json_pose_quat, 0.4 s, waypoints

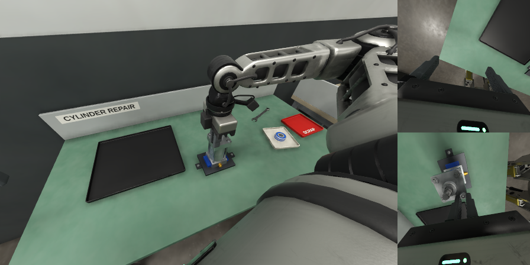R 314 -239 160, 0 0 -100, -97 25 0, 12. L 395 257 252, 0 0 -100, 0 -100 0, 110. Base. Head -33 45. Camera 108 -44 477, 59 -39 -71, -54 -84 0
{"right": {"position": [0.314, -0.239, 0.160], "rotation": [0.001, -0.614, 0.790, 0.002], "gripper": 0.012}, "left": {"position": [0.395, 0.257, 0.252], "rotation": [0.000, 1.000, 0.000, 0.000], "gripper": 0.110}, "base": [0.000, 0.000, 0.000], "head": [-0.575, 0.784]}

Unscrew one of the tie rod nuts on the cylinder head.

{"right": {"position": [0.310, -0.240, 0.160], "rotation": [0.000, -0.898, 0.440, 0.002], "gripper": 0.000}, "left": {"position": [0.395, 0.257, 0.253]}, "head": [-0.573, 0.784]}
